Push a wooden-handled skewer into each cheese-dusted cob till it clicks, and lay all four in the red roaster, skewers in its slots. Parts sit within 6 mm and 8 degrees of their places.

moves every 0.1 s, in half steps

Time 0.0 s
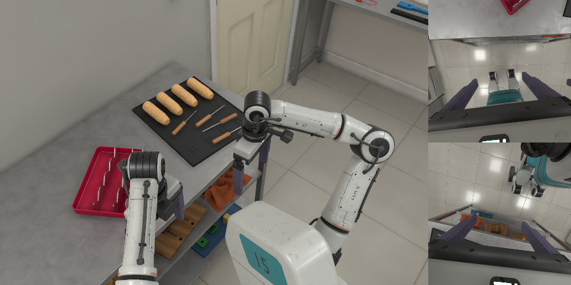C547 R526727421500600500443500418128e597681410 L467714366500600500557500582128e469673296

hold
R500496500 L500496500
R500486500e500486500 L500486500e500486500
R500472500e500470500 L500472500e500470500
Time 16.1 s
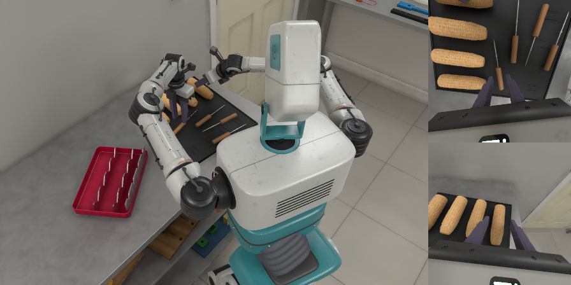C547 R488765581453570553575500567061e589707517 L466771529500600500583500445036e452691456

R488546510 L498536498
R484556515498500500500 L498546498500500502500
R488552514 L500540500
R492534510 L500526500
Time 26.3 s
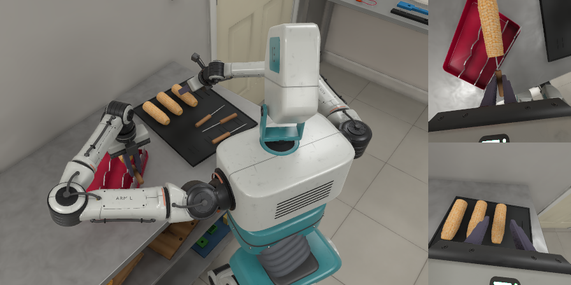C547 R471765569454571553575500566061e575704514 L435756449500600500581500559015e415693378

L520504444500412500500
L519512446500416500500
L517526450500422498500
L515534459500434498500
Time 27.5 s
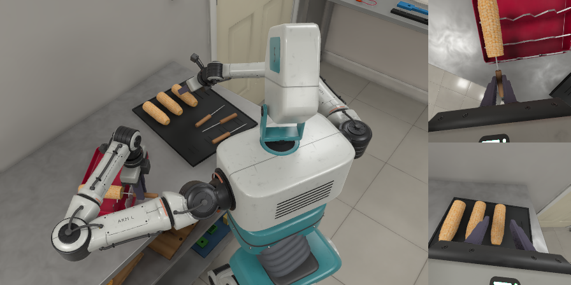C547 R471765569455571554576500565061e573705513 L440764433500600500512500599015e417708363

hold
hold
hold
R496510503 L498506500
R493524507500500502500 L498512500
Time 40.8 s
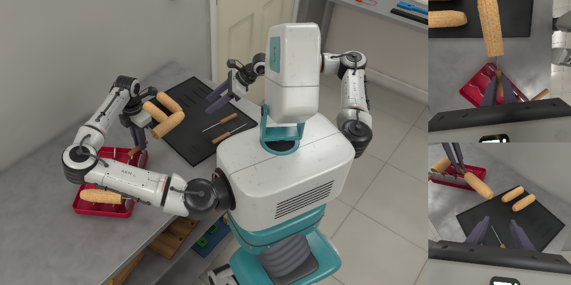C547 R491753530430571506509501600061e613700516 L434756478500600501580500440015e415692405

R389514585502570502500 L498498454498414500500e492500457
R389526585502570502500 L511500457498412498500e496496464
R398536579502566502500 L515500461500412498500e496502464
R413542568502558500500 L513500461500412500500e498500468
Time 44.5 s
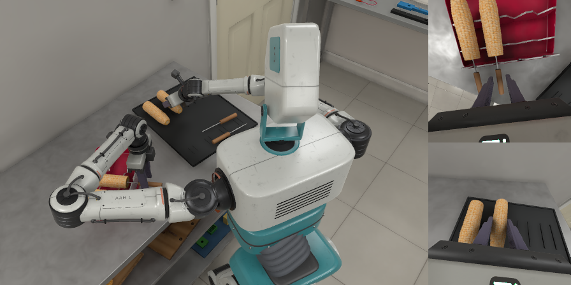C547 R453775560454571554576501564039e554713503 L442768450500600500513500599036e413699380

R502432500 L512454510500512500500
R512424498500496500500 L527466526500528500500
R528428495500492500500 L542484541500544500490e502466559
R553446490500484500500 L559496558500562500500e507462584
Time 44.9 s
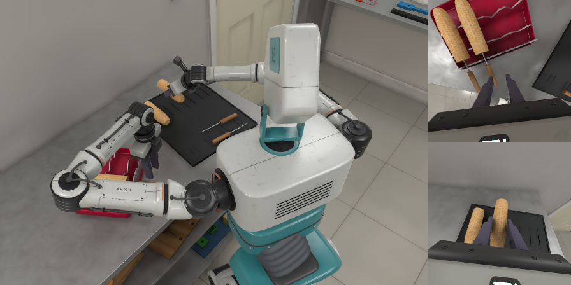C547 R457759559452570552573500568039e560704507 L449762457500600500538500592036e413694388

R578468484500476500500 L574498570500578500500e515462605
R604486479500468500500 L583500577500586500500e525468615
R621498474498464500500 L585500580502586500500e535478616
R629502471498460498500 L585500580502588500500e542486610
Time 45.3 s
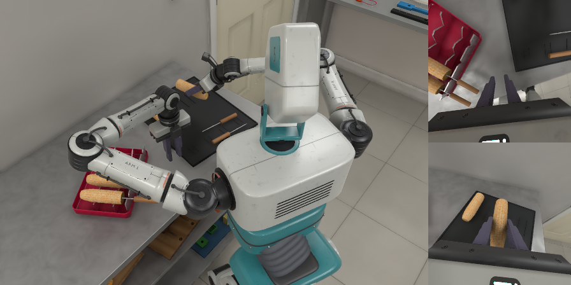C547 R481756555440570539555500583039e590699517 L467762474499600500586501550026e419687413

R629500469498460498500 L583500581502588500500e549492605
R630502469498460500500 L583500581502588498500e554502600
R633502470500460500500 L583502579500588498500e562506595
R633502470500460500500 L583506579502588500500e569510589
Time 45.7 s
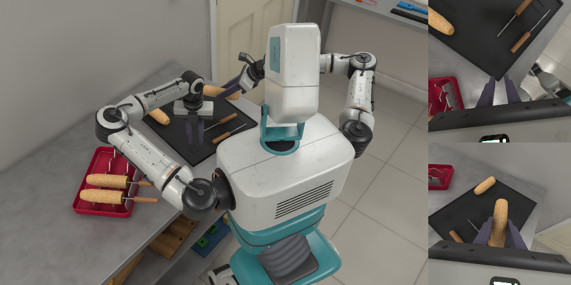C547 R510756548432570520528500596039e624701514 L486762492500600499599500485026e431686436

R632504468498460498500 L582512581502588500500e572518583
R633502470498460498500 L577524578502584500500e575528576
R633502470500460500500 L572536571502578500500e572532564
R635502470500460500500 L557536557502564500500
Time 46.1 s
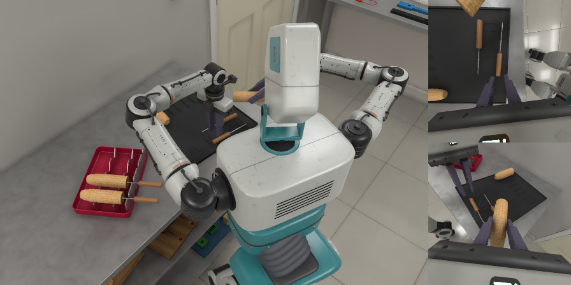C547 R539756542429571500499499600039e647707501 L503768508500600499572499431026e448692454

R635502470498460500500 L540528542502546500500
R625502472498462500500 L521518525502526500500
R612502476500466500500 L508510511502510500500
R586502481500474498500
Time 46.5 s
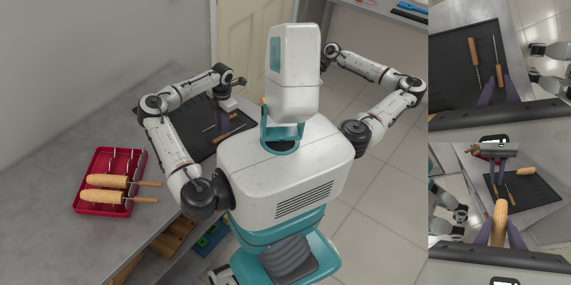C547 R565756536431570481473499596039e658709491 L507771512500600499559500419026e455696459

R561502487498482498500 L498500502502500500500
R533502494498490498500
R514502500500496500500
hold
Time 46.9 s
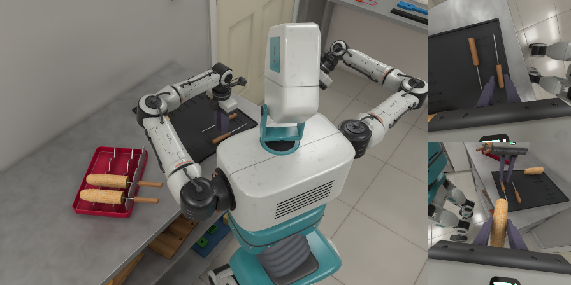C547 R571757535433570476467500594039e659709489 L507771513500600500559500419026e455696459

R500500500
hold
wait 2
L493500493
L488502488
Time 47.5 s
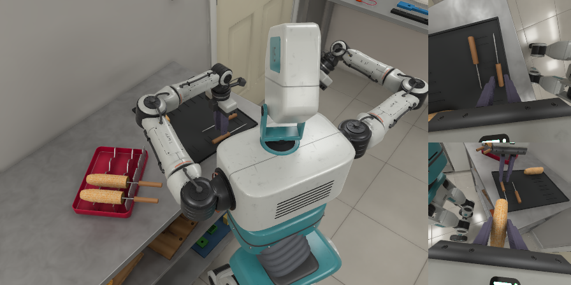C547 R571757535433570476467500594039e660709489 L506771512500600500559500419026e454696458

L483508487
L485518486
L492532491
L497544496
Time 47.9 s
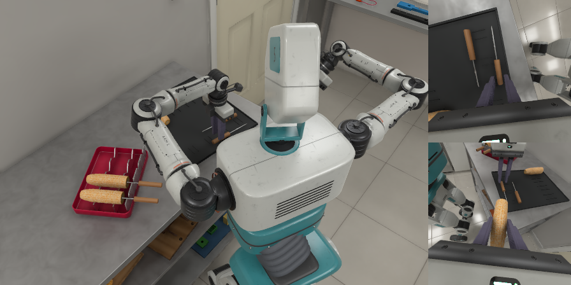C547 R571757535433571476467500594039e660709489 L503777509500600500559500419026e451698457

L500540500
L500526500500502500500
L500514500
L500504500500500500474e502492500
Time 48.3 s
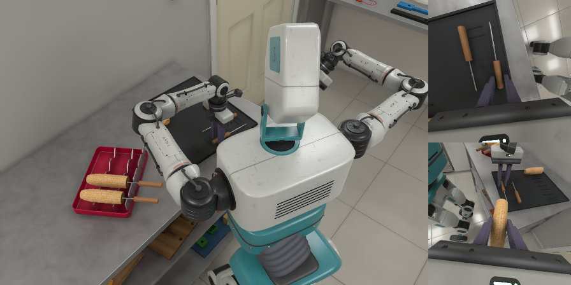C547 R571757535433571476467500594039e660709489 L503782509500600500558500419026e451702457

L500500500e502490500
Le500498500
hold
hold
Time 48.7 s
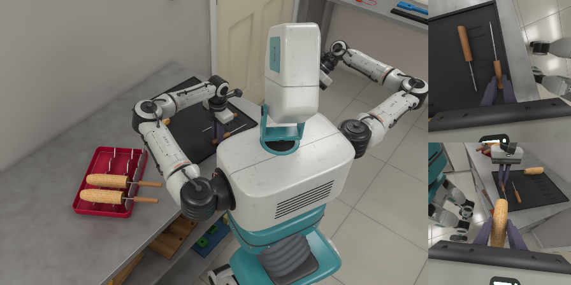C547 R571757535433570476467500594039e660709489 L503782509500600500558500419015e451701457

hold
L500498500
L500488500
L500472500
R498500498 L493446497
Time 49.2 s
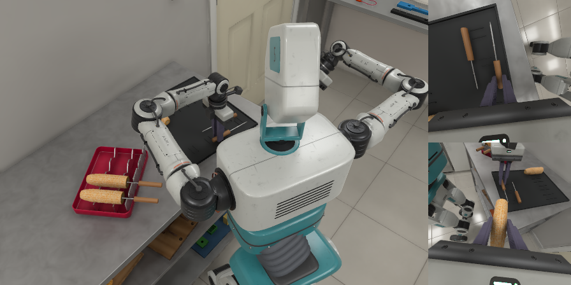C547 R571757535433570476467500594039e660709489 L503778509500600500558500419015e451699457

R491500497 L483424495500502500500
R476498490 L459412489500508500500
R457498485 L435416479500512500500e456458459
R433500477 L407438470500514500500e439468444
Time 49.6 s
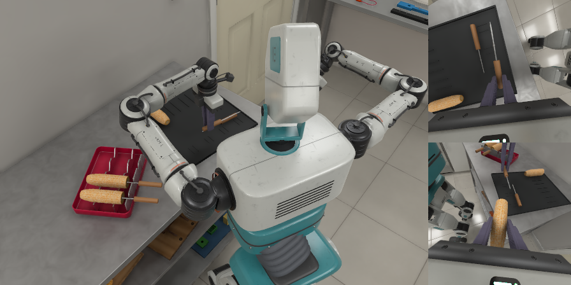C547 R564757532433570476467500594039e658710491 L492759506500600501553501415015e444691451

R414500471 L386462464498518500500e429488433
R403498467e468492534 L375484459498520500500e426504426
R396498464e458490540 L377496461498520500500e434508425
R394498462 L390500465498518500500
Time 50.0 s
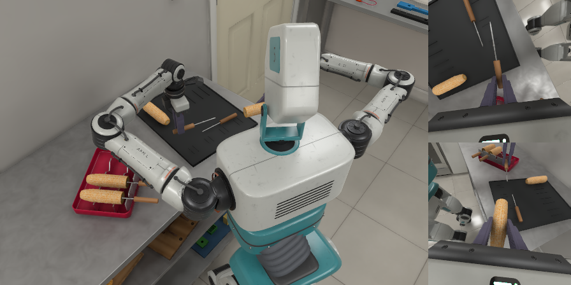C547 R542756524433571476467500594039e651708498 L466756497501600500540500408015e428690434

R394500464 L410500471500516502500
R396500464 L438502481500510502500
R398498465 L461502489498506502500
R411498469e433488536 L483500495
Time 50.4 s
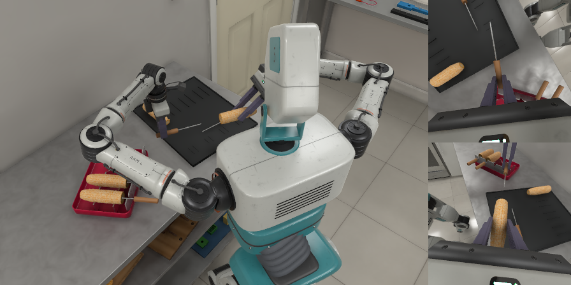C547 R519756516433571476466500594039e637708508 L453756493500600500533500406015e422693426

R429500476
R452498484
R472498491
R487500496
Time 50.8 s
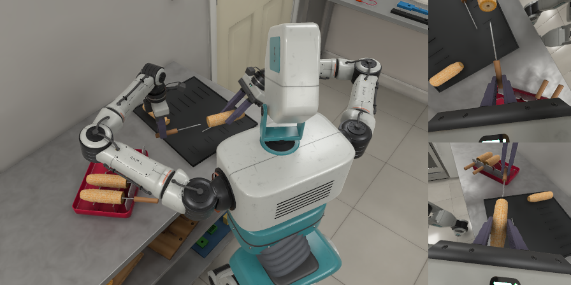C547 R509756513433570476467500594039e628706512 L453756493499600500533500406015e422692425

hold
hold
hold
hold
L504498501
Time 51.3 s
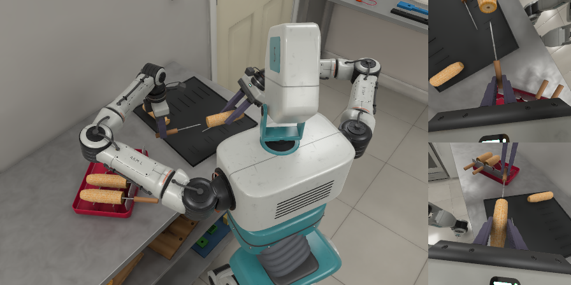C547 R509757513433570476467500594039e628706512 L453756493499600500533500406015e422692425

L513498504
L524496508
R500498500 L536496510
L547498514e519490527
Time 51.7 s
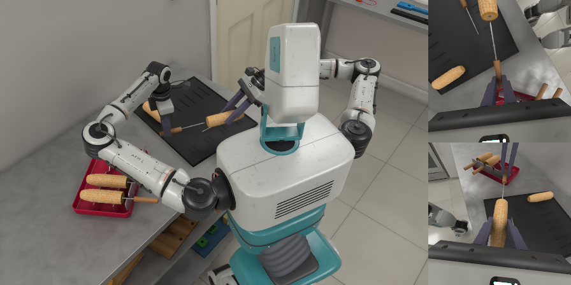C547 R509756513433570476467500594039e628706512 L458755495499600500533500406015e424692429

L554500519e521490529
L552500519e524494532
L550500517502500498500e524496532
L548500516
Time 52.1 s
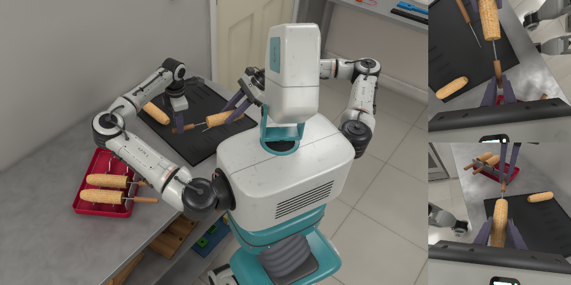C547 R509756513433570476467500594039e628706512 L470755499499600500533500406015e429690436

L546500516
R498500498500500500500 L546500516
L550498516501502496500
L547496514
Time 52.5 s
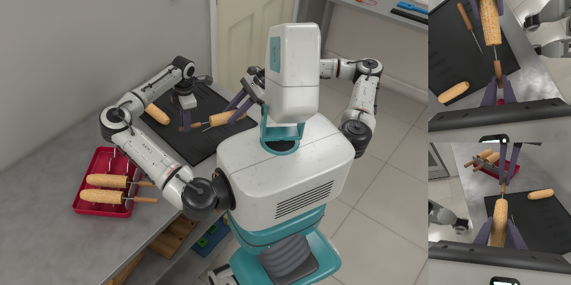C547 R512757515435572477467500594039e629706512 L475756501497600499534500406015e433690441

L547496512
L543498511
hold
hold
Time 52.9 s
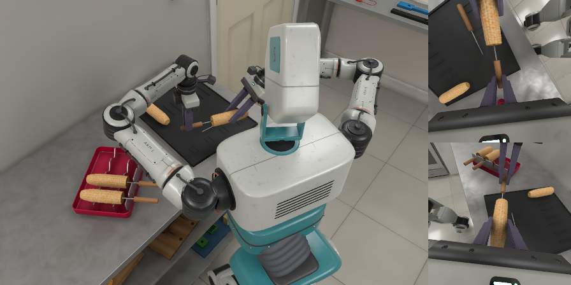C547 R513757515436573477467501594039e629706512 L476756502495600498534500406015e435689442

L543498511
L547498512
L549498514
L549498514
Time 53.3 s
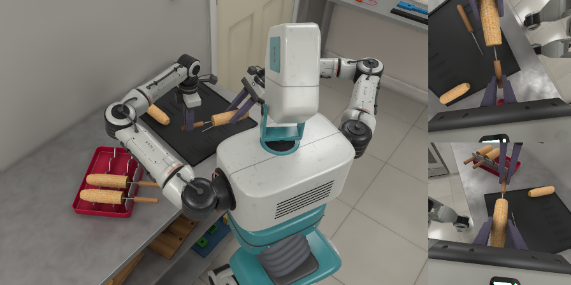C547 R514758515437574477467501594040e629706512 L477756502494600498534500406015e436689443

hold
R462488482 L547498512
hold
hold
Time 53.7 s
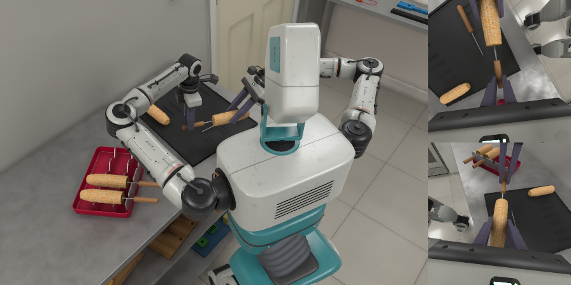C547 R514758515437574477467501594039e629705512 L477755502494600498534500406015e436689443

L523500504
L501500496e478502478
L484500491
L478500490
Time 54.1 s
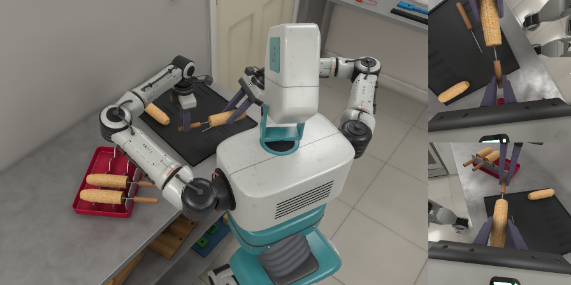C547 R510757513435573477467500594039e628705512 L473755500497600499534500406015e433689440

L484500493
hold
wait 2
R502500500498500502522
hold
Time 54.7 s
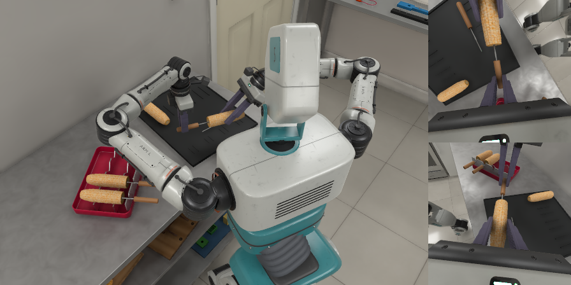C547 R509757513434572477467500594039e627705513 L472755500499600500533500406015e431690438

hold
hold
hold
hold
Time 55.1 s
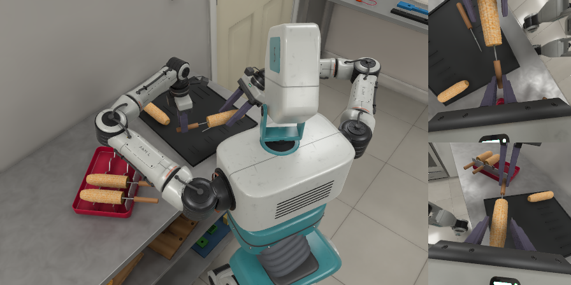C547 R509756513434571477467500594061e627706512 L472756500500600500533500406015e430690437

R502498502 L491498497
R505494503 L481498493
R509490503 L461500487
R513486504 L435500479
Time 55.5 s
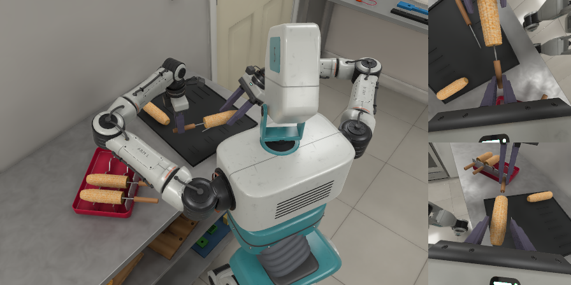C547 R510756513433571477467500594061e628706512 L469755499500600500533500406015e428691434

R513484504 L414498471500496498500e461506442
R511488502 L404498462500492500500e462504434
R503494504500502500500 L414500463500482500500e469504441
R493498505500504500500 L437500465500466500500
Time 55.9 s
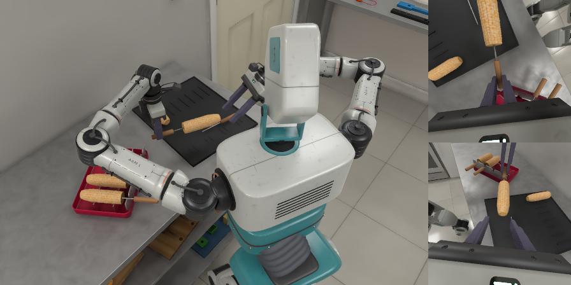C547 R512753514433571477467500595061e630705511 L448756490500600500540500408015e420692421

R472500511500512500500 L464498468500446500500
R447500520500526500500 L489500472500428500500
R420500531500538500500 L503500473498418498500
R396500541500550500500 L507500472498416498500e494494479
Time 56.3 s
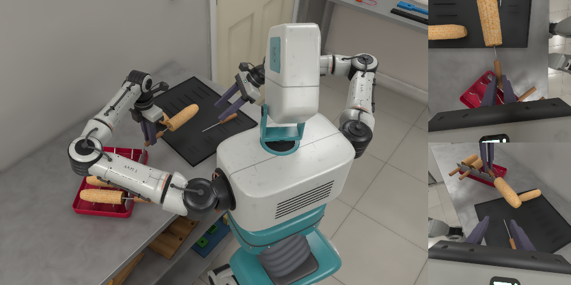C547 R501753519430571489485500599061e622702514 L444756484500600500580500440015e417693414

R383502547502558500500 L509500472500416498500e496490478
R383502547502558500500 L510498474500418498500
R383508547502560502500 L510498474500418498500
R381518550502562502500 L510498474500414498500
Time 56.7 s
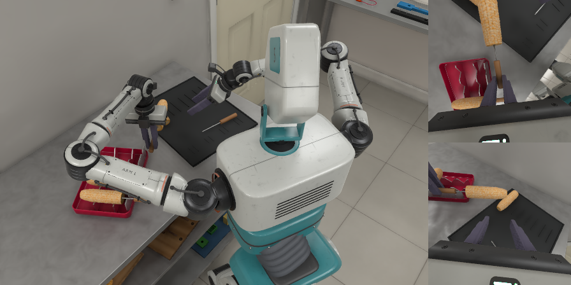C547 R475754529433571519528500596061e595691516 L446755478500600500600500499015e416691409

R381530550502562500500e336506468 L510500474500412500500e496492478
R388540546500558500500e337526454 L510500474500412500500
R405542539502550502500 L512500474502412500500
R432534528502538502500 L511504472502412498500
